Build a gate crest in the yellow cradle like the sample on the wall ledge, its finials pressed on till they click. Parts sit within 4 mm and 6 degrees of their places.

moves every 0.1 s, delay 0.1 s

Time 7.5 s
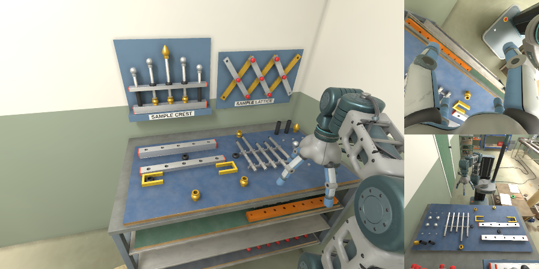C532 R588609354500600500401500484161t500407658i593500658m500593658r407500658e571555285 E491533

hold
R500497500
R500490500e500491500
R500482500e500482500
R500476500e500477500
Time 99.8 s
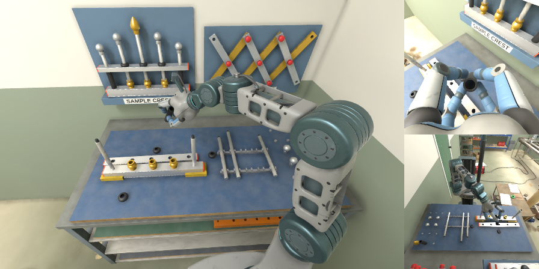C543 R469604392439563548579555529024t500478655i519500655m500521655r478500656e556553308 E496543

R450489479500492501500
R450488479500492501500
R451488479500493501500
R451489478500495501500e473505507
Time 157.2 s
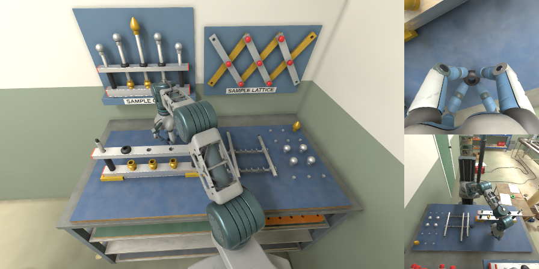C543 R463650405500600500457500591030t500476657i524500657m500525657r476500657e498573341 E496543

R493456476
R493455473499498500500
R493457471499497500500
R492460468500496500500
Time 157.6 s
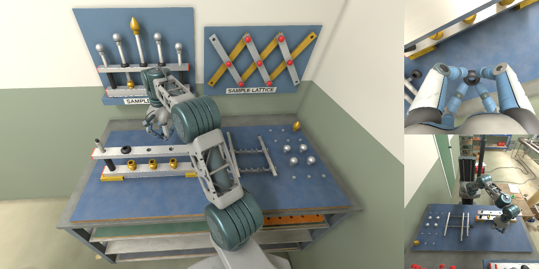C543 R460632394500600500456500590030t500476657i524500657m500525657r476500657e499564332 E496543

R491465464500496500500
R489473461499496499500
R489482461499496499500
R489491465
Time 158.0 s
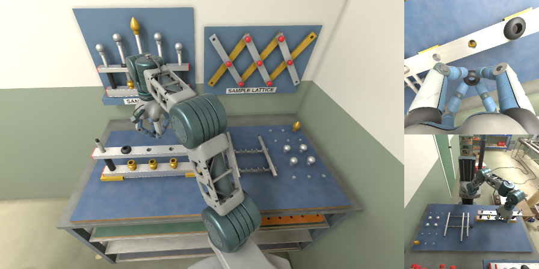C543 R456618379500600500451500587030t500476657i524500657m500525657r476500657e500558320 E496543

R491497472
R494503482499499500500
R497506490
R499504496500500500500
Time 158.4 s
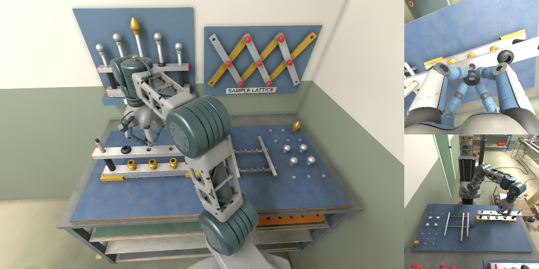C543 R453617369500600500449500586030t500476657i524500657m500525657r476500657e501556315 E496543

hold
hold
hold
R500504499
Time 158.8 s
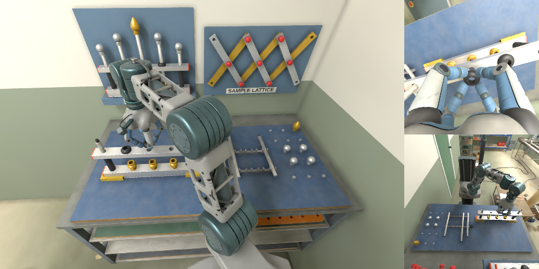C543 R452618367500600500449500586030t500476657i524500657m500525657r476500657e501555314 E496543

R500508497
R499510496
R499509497
R500507498
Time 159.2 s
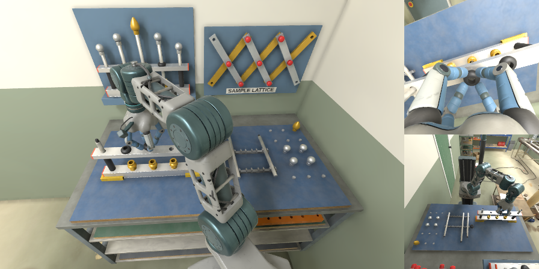C543 R452621367500600500449500586030t500476657i524500657m500525657r476500657e501555314 E496543

R500505500
R500504500
R500504500
hold
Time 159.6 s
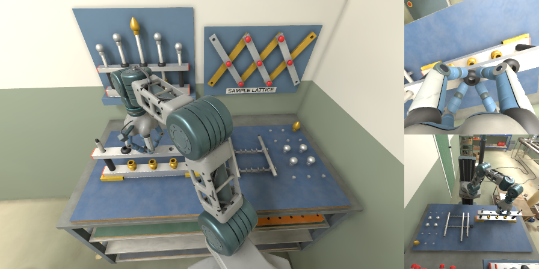C543 R452624366500600500449500586030t500476657i524500657m500525657r476500657e501555314 E496543

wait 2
Rt500503499i495500498m500494498r505500498
Rt500501500i499500500m500501500r501500500
Rt500498500i502500500m500502500r498500500
R500500500t500496500i504500500m500504500r496500500
R500494500t500488500i511500500m500511500r489500500
R501486501t500475500i525500500m500523500r475500500
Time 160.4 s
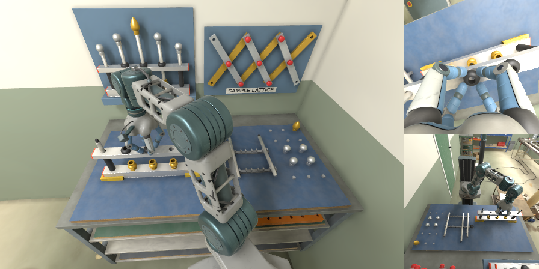C543 R452624366500600500449500586036t500473657i527500657m500528657r473500657e501555313 E496543

R503480503500501500500t500469500i531500500m500530500r469500500
R506478507500503501500t500477500m500524500
R512481515501508502500t500488500i514500500r486500500
R520486524502513503500
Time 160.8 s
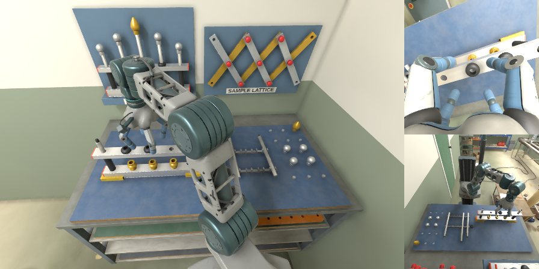C543 R455615369499600501454499589096t500442657i557500657m500557657r443500657e503555315 E496543

R529494532503520504500
R535502536503527506500
R539510536504532507500
R542516535504534509500
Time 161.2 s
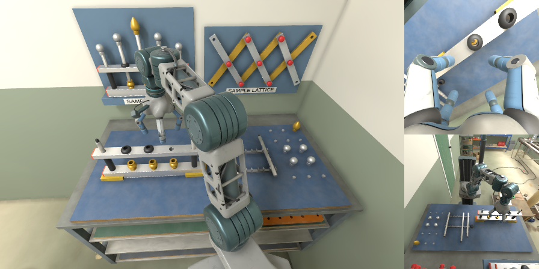C543 R466614382493600506483493598099t500441657i559500658m500559657r441500658e509555318 E496543

R543520531503536510500
R544523527502536511500
R544527523502535511500e519497495
R543529518502533511500
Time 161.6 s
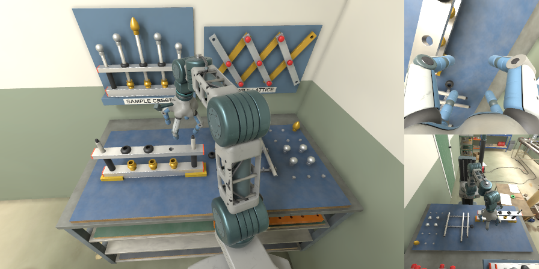C543 R484623395485598516536491593099t500441657i559500658m500559657r441500658e519554318 E496543

R542531513501530511500
R541532509501525510500
R533532505500518507500
R523529501500511504500
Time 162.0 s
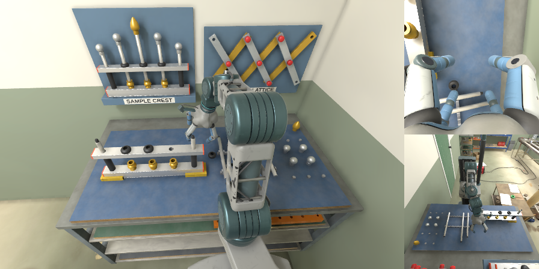C543 R502638401478594525573499569099t500441657i559500658m500559657r441500658e527553318 E496543

R512523500
R506517500
R501509500500500500500
hold
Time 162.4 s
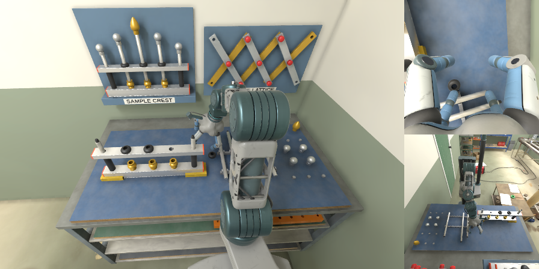C543 R506646400477594526575500566099t500441657i559500658m500559657r441500658e529553320 E496543

hold
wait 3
R500504500
R500510500
R500515500
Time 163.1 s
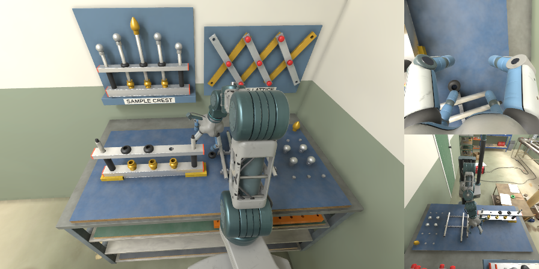C543 R506647401477594526575500566099t500441657i559500658m500559657r441500658e529554321 E496543

R500517500
R500516499
R499512500
R495506500
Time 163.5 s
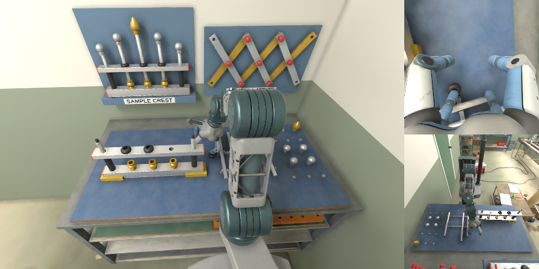C543 R506653400477594525575500566099t500441657i559500658m500559657r441500658e528554323 E496543

R491502499
R489500499
R489500499
hold
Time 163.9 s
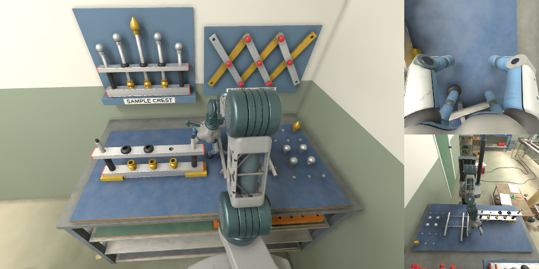C543 R502655400477594526575500566099t500441657i559500658m500559657r441500658e526555324 E496543

hold
R500499500
hold
hold
hold
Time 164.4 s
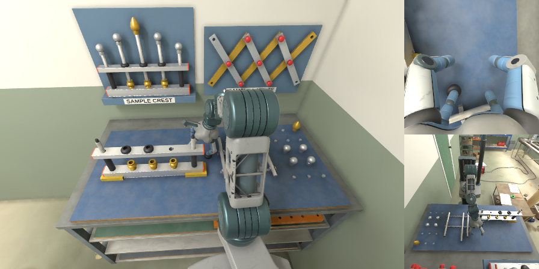C543 R501654400477594526575500566099t500441657i559500658m500559657r441500658e526555324 E496543

R500493500t500505500i495500500m500495500r505500500
R500487500t500512500i488500500m500488500r512500500
R501485500499500499500t500512500i488500500m500488500
R501487500498499498500t500512500i488500500m500488500r512500500
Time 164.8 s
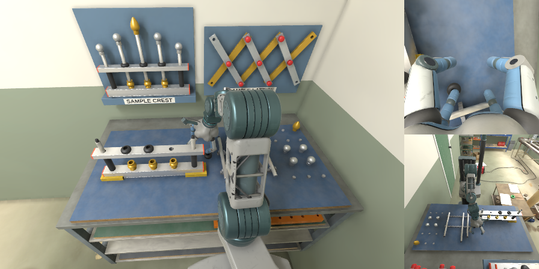C543 R501650400478594525575500566081t500450657i551500658m500551657r449500658e526554322 E496543

R502491497495497497500t500512500i488500500m500488500r512500500
R504495495493496495500t500512500i488500500m500488500r512500500
R507499493490495493500t500507500i492500500m500492500r508500500
R508502490488495491500t500503499i494500498m500495499r506500498
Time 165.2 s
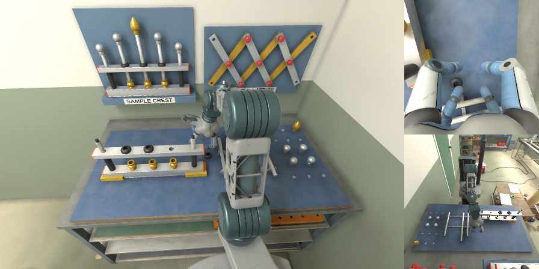C543 R503648398483598515572502570056t500464657i538500658m500538657r462500658e525555324 E496543

R509502489489498489500t500503500i496500500m500496500r505500500
R508501488491501489500i496500499m500497499r504500499
R508501488494503492500t500505499i493500498m500493498r507500498
R509501489496503494500t500501500i499500500m500499500r501500500
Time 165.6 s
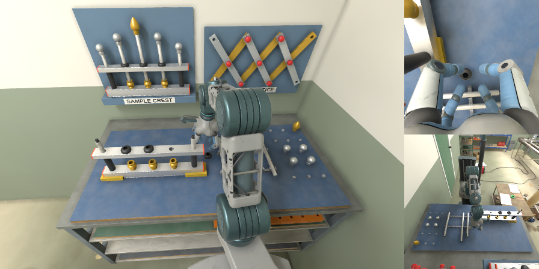C543 R506648393496600502571501570050t500466657i534500657m500535657r466500657e523556326 E496543

R508504491t500503499i495500499m500495499r505500499
R505506494t500500501i501500501m500501501r499500501
R503505497t500503499i496500499m500496499r504500499
R502502499500501500500t500498501i503500501m500502501r497500501
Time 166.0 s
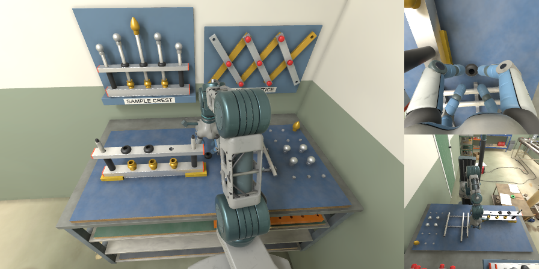C543 R509650390500600500573500568044t500468657i531500656m500532656r469500656e522556325 E496543

Rm500502501
hold
Ri502500501
R500505500
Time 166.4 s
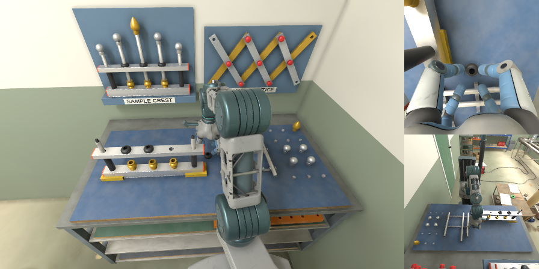C543 R510650390500600500573500568047t500467658i533500657m500533657r467500657e522556325 E496543

R500512500
R500519500
R500522500
R500520500
